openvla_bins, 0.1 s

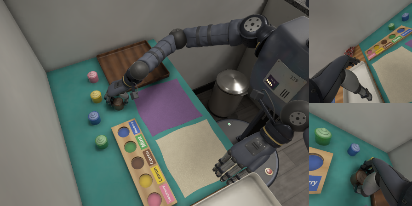R -163 1 984, -1 57 82, -100 2 -2, 42, tips 15 19 124, 21 76 125, 4 76 125, -12 71 122, -28 74 109. L 231 171 636, 0 57 82, 88 -38 27, 96, tips 15 12 123, 21 -106 124, 4 -106 125, -13 -107 122, -28 -104 102. Base. Camera 837, 0 -57 -82

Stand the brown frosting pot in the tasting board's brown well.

128 123 121 128 128 128 72 128 128 128 128 128 128 128 128 128 128 128 128 128 128 128 128 128 128 128 128 128 255 128 128 128 128 128 128 128 128 128 128 128 128 128 128 128 128 128 128
